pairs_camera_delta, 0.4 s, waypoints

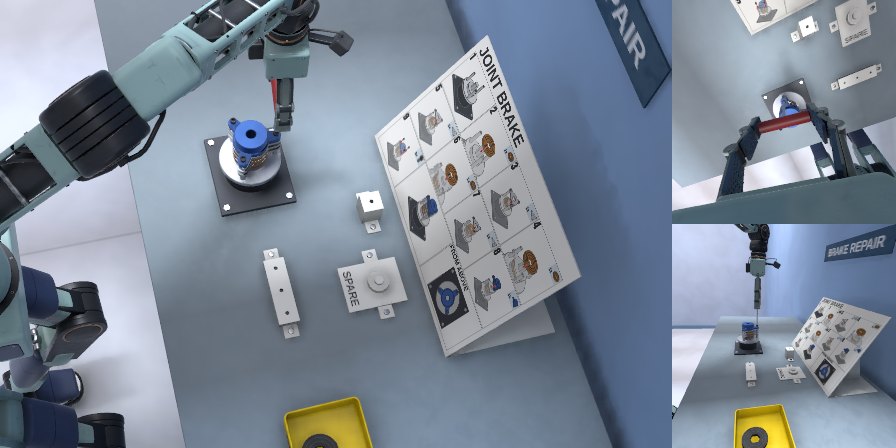R -87 -194 1571, -9 42 90, 13 90 -41, 78. Base. Camera 2384, 9 -43 -90

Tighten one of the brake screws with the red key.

position x=-1 y=+3 z=+6 grip=-10
